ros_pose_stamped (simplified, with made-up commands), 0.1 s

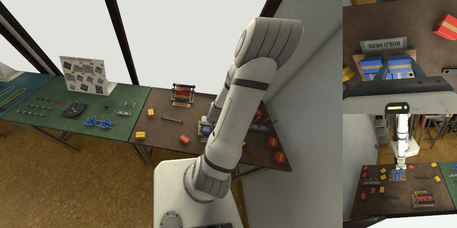R 363 -131 55, 0 1 -100, 27 96 1, 59. Base. Camera -2 143 741, 61 -5 -79, -9 -100 0
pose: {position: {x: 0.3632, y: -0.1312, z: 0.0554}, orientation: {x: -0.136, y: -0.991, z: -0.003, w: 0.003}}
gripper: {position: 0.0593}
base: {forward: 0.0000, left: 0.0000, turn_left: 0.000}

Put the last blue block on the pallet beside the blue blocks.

pose: {position: {x: 0.3632, y: -0.1312, z: 0.0462}, orientation: {x: -0.136, y: -0.991, z: -0.003, w: 0.002}}
gripper: {position: 0.0512}
